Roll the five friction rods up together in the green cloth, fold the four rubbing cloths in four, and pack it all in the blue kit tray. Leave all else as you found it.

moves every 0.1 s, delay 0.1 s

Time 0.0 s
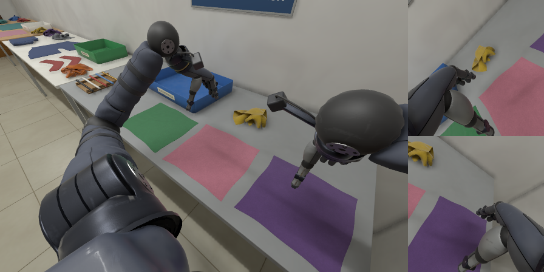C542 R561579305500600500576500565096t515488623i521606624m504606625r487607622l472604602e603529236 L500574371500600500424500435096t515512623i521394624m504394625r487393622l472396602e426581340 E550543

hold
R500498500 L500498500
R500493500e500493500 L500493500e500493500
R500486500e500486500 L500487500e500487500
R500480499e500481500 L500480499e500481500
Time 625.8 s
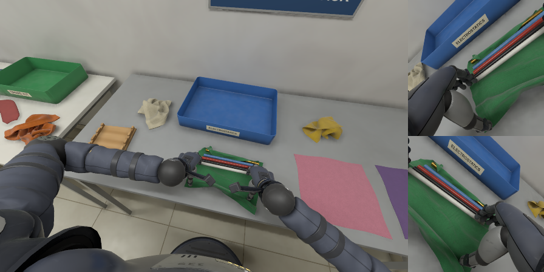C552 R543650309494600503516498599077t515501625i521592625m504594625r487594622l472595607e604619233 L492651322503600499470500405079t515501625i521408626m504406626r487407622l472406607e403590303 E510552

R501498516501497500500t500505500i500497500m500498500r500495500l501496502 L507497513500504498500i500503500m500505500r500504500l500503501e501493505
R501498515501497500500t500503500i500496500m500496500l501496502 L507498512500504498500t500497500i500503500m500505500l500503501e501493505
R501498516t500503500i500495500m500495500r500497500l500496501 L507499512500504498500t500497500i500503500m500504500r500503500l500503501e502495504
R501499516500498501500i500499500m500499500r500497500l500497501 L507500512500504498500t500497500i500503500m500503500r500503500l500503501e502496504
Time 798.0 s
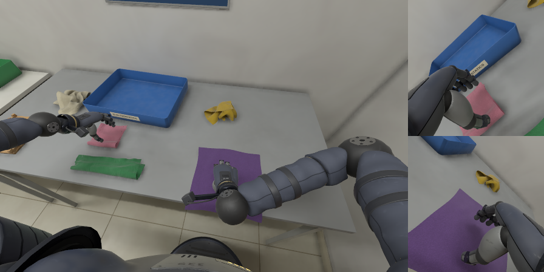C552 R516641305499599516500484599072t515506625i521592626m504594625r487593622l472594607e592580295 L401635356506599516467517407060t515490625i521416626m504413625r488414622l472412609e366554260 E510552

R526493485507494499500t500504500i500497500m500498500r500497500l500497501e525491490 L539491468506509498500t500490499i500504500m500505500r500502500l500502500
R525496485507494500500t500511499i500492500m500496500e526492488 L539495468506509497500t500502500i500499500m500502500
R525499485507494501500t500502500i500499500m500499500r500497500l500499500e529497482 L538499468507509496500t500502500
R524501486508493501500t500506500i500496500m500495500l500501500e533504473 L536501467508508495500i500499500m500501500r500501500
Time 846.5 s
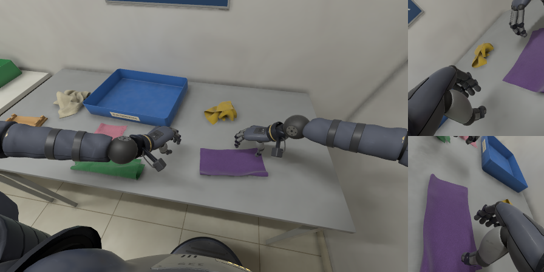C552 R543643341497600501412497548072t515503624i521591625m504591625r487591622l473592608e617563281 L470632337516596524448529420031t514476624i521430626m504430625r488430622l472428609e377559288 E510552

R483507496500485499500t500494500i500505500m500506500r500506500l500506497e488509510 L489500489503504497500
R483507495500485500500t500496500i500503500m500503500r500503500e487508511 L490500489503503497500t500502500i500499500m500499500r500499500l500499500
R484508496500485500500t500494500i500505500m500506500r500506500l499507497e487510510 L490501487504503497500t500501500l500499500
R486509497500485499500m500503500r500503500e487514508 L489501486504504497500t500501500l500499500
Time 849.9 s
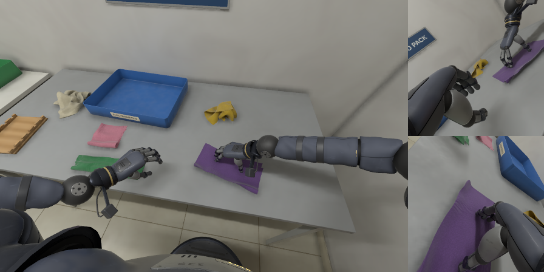C552 R526658332499600501415498553096t515489623i521602625m504605625r487605622l472603603e610573285 L456633317535587536440550437040t515481624i521426626m503426625r487425622l472424609e366556260 E510552

R497502494499516499500
R496503494500517499500
R496503494500517499500
R497503494500517499500
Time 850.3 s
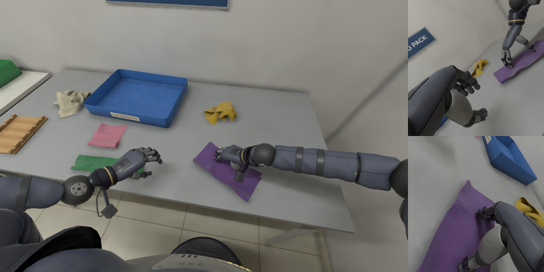C552 R524658329499600501430498572096t515490623i521602625m504606625r487605622l472603603e611584280 L456633317535587536440550437040t515481624i521426626m503426625r487425622l472424609e366556260 E510552

R497503494500517499500
R497503493500516500500t501501500m500497501
R496503493499516500500t501502500
R496503494499516499500t501504501
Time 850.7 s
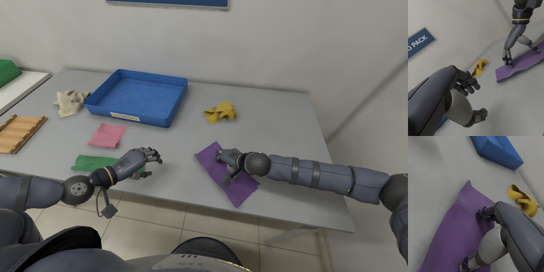C552 R522658327499600502449498586096t515490623i521602625m504606625r487605622l472603603e609592276 L456633317535587536440550437040t515481624i521426626m503426625r487425622l472424609e366556260 E510552

R496503494500516499500
R497503493500516499500m500496500
R497503494499515500500t502502500
R497503494499514500500
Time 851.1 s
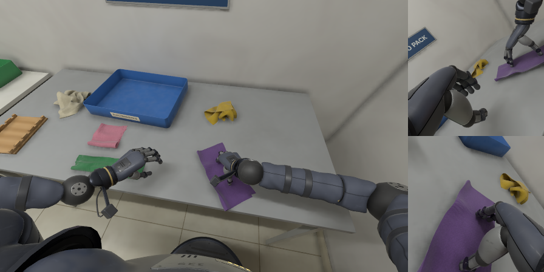C552 R521658324499600502470498595096t514492624i521602625m504604625r487605622l472603603e604598275 L456633317535587536440550437040t515481624i521426626m503426625r487425622l472424609e366556260 E510552

R497503494500514500500
R496503494500514499500
R497503495500513499500
R497503495500512500500t502500500m499499501
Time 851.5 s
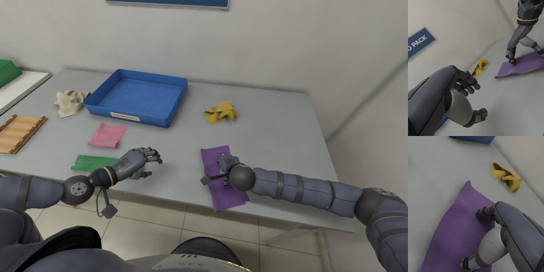C552 R519658322500600502490498599094t515493623i521602625m504604625r487605622l472603603e599604274 L456633317535587536440550437040t515481624i521426626m503426625r487425622l472424609e366556260 E510552

R498503495499512500500
R498503495499511499500
R498503496500508499500t502501501
hold
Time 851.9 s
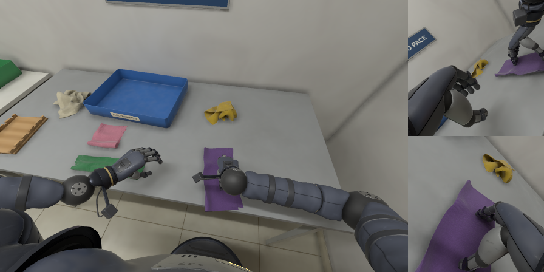C552 R518658320500600502506498600095t516493623i521602625m504605625r487605622l472603603e595607274 L456633317535587536440550437040t515481624i521426626m503426625r487425622l472424609e366556260 E510552

hold
R501503500499501500500t501500500
Rt501500500
Rm500498500
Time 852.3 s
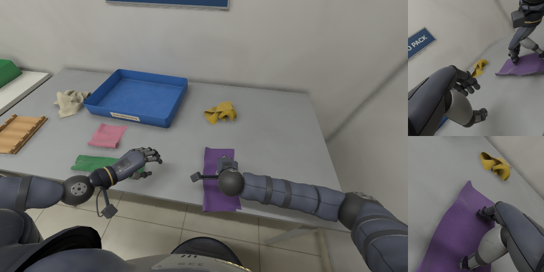C552 R517658320500600502508498600095t516493624i521602625m504604625r487605622l472603603e594608274 L456633317535587536440550437040t515481624i521426626m503426625r487425622l472424609e366556260 E510552

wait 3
Rm501499501
hold
hold
Rt500501500
hold
hold
Rm500499500
hold
Rm500499500
hold
hold
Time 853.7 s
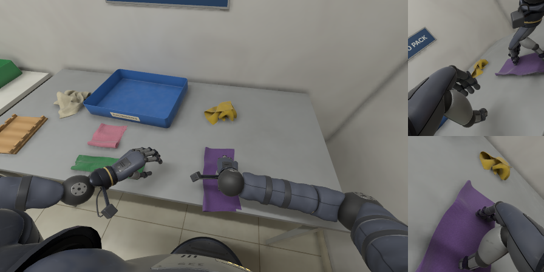C552 R517658320500600502508498600095t516493624i521602625m504604626r487605622l472603603e594608274 L456633317535587536440550437040t515481624i521426626m503426625r487425622l472424609e366556260 E510552

Rt499500500m500499500
hold
hold
hold
hold
hold
hold
Rm500500501
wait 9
Rm500500499
hold
hold
hold
Rm500499501
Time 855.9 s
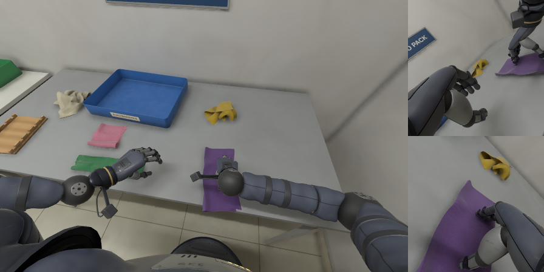C552 R517658320500600501508499600095t515493624i521602625m504604625r487605622l472603603e594608274 L456633317535587536440550437040t515481624i521426626m503426625r487425622l472424609e366556260 E510552

Ri500502499
hold
R500503497500502500500
R499503495500505500500i500503499
R498503493500507499500i500504499
R498503492499508499500t501500500
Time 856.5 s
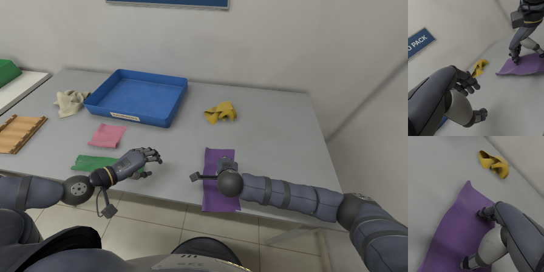C552 R517658319500600502513498599094t514494624i521601626m504605625r487605622l472603603e592609273 L456633317535587536440550437040t515481624i521426626m503426625r487425622l472424609e365556260 E510552

R498503492499508500500t502500500
R498503493500507500500
R499503495
hold
